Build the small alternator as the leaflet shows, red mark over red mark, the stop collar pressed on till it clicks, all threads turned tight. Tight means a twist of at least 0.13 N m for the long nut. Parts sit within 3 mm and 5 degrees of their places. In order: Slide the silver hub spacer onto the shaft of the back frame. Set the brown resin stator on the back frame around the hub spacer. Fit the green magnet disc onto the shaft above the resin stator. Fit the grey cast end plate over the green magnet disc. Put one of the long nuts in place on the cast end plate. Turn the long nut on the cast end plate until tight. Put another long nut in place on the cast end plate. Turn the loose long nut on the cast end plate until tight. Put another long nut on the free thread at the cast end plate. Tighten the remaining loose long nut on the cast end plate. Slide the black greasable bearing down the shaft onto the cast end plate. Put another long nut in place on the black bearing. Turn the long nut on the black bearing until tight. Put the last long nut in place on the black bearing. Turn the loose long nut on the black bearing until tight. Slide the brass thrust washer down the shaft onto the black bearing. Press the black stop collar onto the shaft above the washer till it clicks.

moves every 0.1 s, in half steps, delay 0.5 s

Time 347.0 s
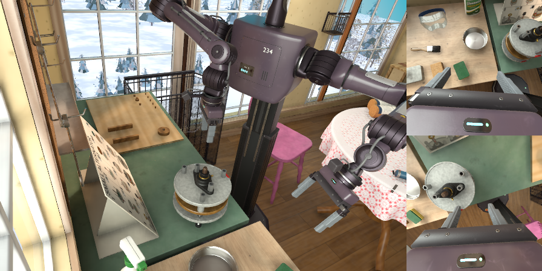C535 R520643455499600499476500597065e475550511 L587647379445583486476500597110e676585443

done
